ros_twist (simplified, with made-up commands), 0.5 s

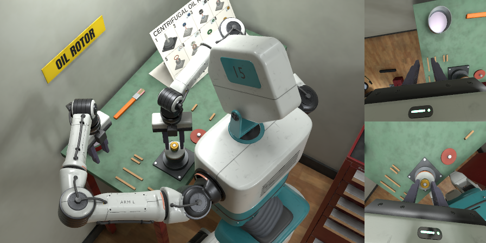R 309 74 965, 0 0 -100, -68 -73 0, 39. L 440 291 1005, 0 0 -100, 21 -98 0, 39. Base. Camera -324 577 2276, 43 -37 -82, -69 -72 -4

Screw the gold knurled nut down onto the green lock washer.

right_twist: {linear: {x: 0.000, y: 0.000, z: 0.000}, angular: {x: 0.00, y: 0.00, z: 1.92}}
right_gripper: {position: 0.039}
left_twist: {linear: {x: 0.000, y: 0.000, z: 0.000}, angular: {x: 0.00, y: 0.00, z: 0.00}}
left_gripper: {position: 0.039}
cmd_vel: {linear: {x: 0.000, y: 0.000}, angular: {z: 0.000}}
